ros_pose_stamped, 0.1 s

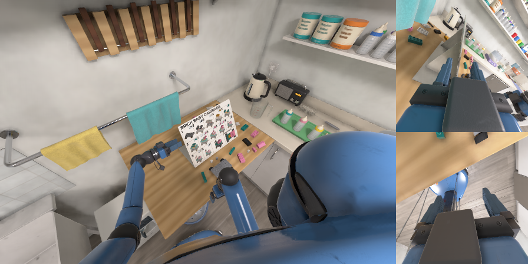R 265 -235 91, 0 0 -100, 0 -100 0, 94. L 592 -122 197, 23 -97 -9, -85 -24 47, 46. Base. Head -24 49. Camera 102 -32 846, 60 -27 -75, -41 -91 0
right_pose: {position: {x: 0.2653, y: -0.2348, z: 0.0907}, orientation: {x: -1.000, y: 0.001, z: -0.001, w: 0.000}}
right_gripper: {position: 0.0940}
left_pose: {position: {x: 0.5919, y: -0.1219, z: 0.1967}, orientation: {x: 0.673, y: -0.304, z: 0.410, w: 0.536}}
left_gripper: {position: 0.0460}
base: {forward: 0.0000, left: 0.0000, turn_left: 0.000}
head: {pan: -0.420, tilt: 0.853}

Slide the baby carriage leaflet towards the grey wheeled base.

right_pose: {position: {x: 0.2652, y: -0.2346, z: 0.0908}, orientation: {x: -1.000, y: 0.001, z: -0.001, w: 0.000}}
left_pose: {position: {x: 0.5924, y: -0.1308, z: 0.1954}, orientation: {x: 0.673, y: -0.304, z: 0.410, w: 0.536}}
base: {forward: 0.0001, left: 0.0001, turn_left: 0.000}
head: {pan: -0.418, tilt: 0.853}
